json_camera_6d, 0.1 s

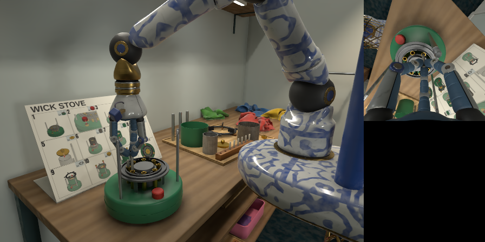R -133 77 583, -1 97 24, -83 -15 54, 3, tips 0 -11 146, 7 4 147, -9 5 146. Base. Camera 394, 1 -97 -25
{"arm": {"position": [-0.133, 0.077, 0.583], "rotation": [-0.564, 0.192, -0.803, -0.825, -0.147, 0.545], "gripper": 0.003, "thumb": [0.000, -0.011, 0.146], "index": [0.007, 0.004, 0.147], "middle": [-0.009, 0.005, 0.146]}, "base": [0.000, 0.000, 0.000]}

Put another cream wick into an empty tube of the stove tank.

{"arm": {"position": [-0.133, 0.085, 0.586], "rotation": [-0.564, 0.192, -0.803, -0.825, -0.148, 0.545], "gripper": 0.000, "thumb": [0.000, -0.007, 0.144], "index": [0.001, 0.001, 0.143], "middle": [-0.002, 0.001, 0.142]}, "base": [0.000, 0.000, 0.000]}
